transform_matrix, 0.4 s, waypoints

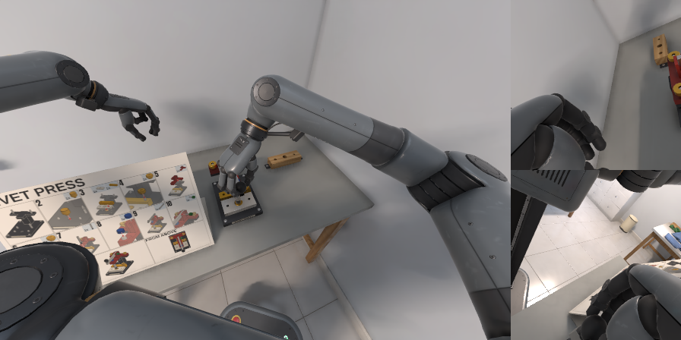R 390 123 983, 0 0 -100, -82 57 0, 24, tips 16 28 123, 25 68 124, 6 68 124, -13 41 65. L 482 452 1030, 0 0 -100, -94 33 0, 19, tips 17 -29 123, 25 -65 124, 6 -65 125, -13 -40 66. Base. Head 14 46. Camera 129 21 1334, 67 16 -72, 24 -97 0
right matrix: -0.571 -0.821 0.000 0.390 -0.821 0.571 -0.002 0.123 0.002 -0.001 -1.000 0.983; gripper: 0.024; thumb: 0.016 0.028 0.123; index: 0.025 0.068 0.124; middle: 0.006 0.068 0.124; ring: -0.013 0.041 0.065
left matrix: -0.334 -0.943 -0.001 0.482 -0.943 0.334 -0.001 0.452 0.001 0.000 -1.000 1.030; gripper: 0.019; thumb: 0.017 -0.029 0.123; index: 0.025 -0.065 0.124; middle: 0.006 -0.065 0.125; ring: -0.013 -0.040 0.066
base: 0.000 0.000 0.000
head: 0.242 0.805

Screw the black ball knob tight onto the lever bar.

right matrix: -0.993 -0.120 0.002 0.390 -0.120 0.993 0.000 0.122 -0.002 0.000 -1.000 0.984; gripper: 0.009; thumb: 0.019 0.046 0.117; index: 0.024 0.057 0.121; middle: 0.006 0.057 0.120; ring: -0.013 0.041 0.060
left matrix: -0.334 -0.943 -0.001 0.482 -0.943 0.334 0.000 0.451 0.000 0.001 -1.000 1.031; thumb: 0.017 -0.030 0.123
